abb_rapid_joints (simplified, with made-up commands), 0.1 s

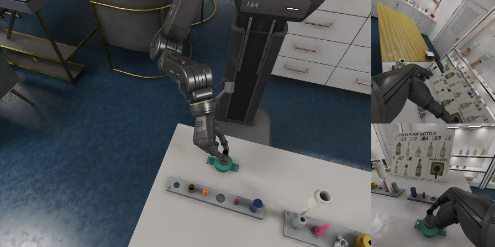R joints 22 24 -25 111 29 -66 59, 552 -81 69, 12 62 -77, 98 -19 0, 4, tips 13 28 104, 13 51 105, 5 38 54, -8 35 48, -18 35 44. L joints 145 61 -121 128 -119 69 -6, 534 215 407, 79 -53 -32, -42 -84 36, 81, tips 13 10 103, 18 -89 104, 3 -89 105, -11 -90 102, -24 -88 86. Torso joints 731. Base. Camera 882 -117 640, -57 -11 -81, -20 98 0
T_ROB_R: MoveAbsJ [21.7,23.7,-25.2,110.5,28.9,-65.6,59.4], v10, fine, tool0;
T_ROB_R: g_MoveTo 4.0;
T_ROB_R: Set_thumb [13.0,27.7,104.2];
T_ROB_R: Set_index [13.0,50.9,105.3];
T_ROB_R: Set_middle [5.3,37.6,53.8];
T_ROB_R: Set_ring [-8.2,35.1,48.3];
T_ROB_R: Set_little [-18.3,34.7,43.9];
T_ROB_L: MoveAbsJ [144.9,60.6,-120.8,128.2,-119.0,68.8,-6.2], v10, fine, tool0;
T_ROB_L: g_MoveTo 80.6;
T_ROB_L: Set_thumb [12.7,10.3,103.3];
T_ROB_L: Set_index [17.7,-89.0,104.3];
T_ROB_L: Set_middle [3.3,-89.5,105.3];
T_ROB_L: Set_ring [-10.5,-90.1,102.1];
T_ROB_L: Set_little [-23.6,-87.9,85.7];
Set_torso [730.8];
Set_base [0.0,0.0,0.0];

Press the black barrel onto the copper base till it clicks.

T_ROB_R: MoveAbsJ [21.1,23.6,-25.3,109.9,28.6,-64.6,59.1], v40, fine, tool0;
T_ROB_R: g_MoveTo 0.0;
T_ROB_R: Set_thumb [13.0,33.9,102.6];
T_ROB_R: Set_index [13.9,44.8,103.6];
T_ROB_R: Set_middle [5.3,37.6,53.6];
T_ROB_R: Set_ring [-8.3,34.6,48.6];
T_ROB_R: Set_little [-18.0,34.7,43.8];
